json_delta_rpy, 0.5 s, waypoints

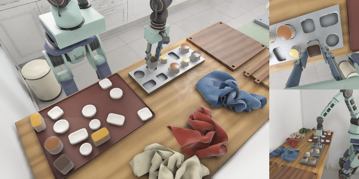R 413 229 83, -1 -1 -100, -3 -100 1, 44. Base. Camera 868 -256 669, -48 40 -78, 62 79 2

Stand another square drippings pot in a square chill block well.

{"arm": {"position": {"x": -0.2, "y": 0.3, "z": -23.3}, "grip": 0.25}}
